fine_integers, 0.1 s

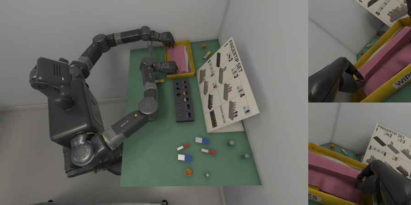R 631 148 41, 44 11 -89, 83 -44 35, 0, tips 14 40 125, 20 52 126, 6 45 63, -10 43 56, -22 41 51. L 705 346 42, 40 0 -92, -84 39 -37, 0, tips 12 -38 125, 17 -52 126, 6 -45 63, -10 -43 56, -22 -42 51. Base. Camera 366 -441 846, 5 46 -89, 92 -38 -14
63149,14789,4052,24554,15738,6603,0,1422,3986,12501,1969,5185,12599,625,4505,6250,-1047,4302,5585,-2178,4150,5098,70495,34569,4215,-15357,23184,-3202,0,1237,-3847,12481,1676,-5175,12568,617,-4466,6281,-1009,-4342,5558,-2192,-4166,5068,0,0,0

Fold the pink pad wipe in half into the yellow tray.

62740,14897,3810,24518,15872,6507,0,1672,5560,11970,1978,3681,12029,627,4475,6314,-1071,4337,5558,-2130,4146,5098,70099,34690,3948,-15369,23221,-3125,43,1651,-5624,11850,1970,-3511,11884,618,-4438,6291,-1038,-4295,5565,-2154,-4165,5069,-2,5,0
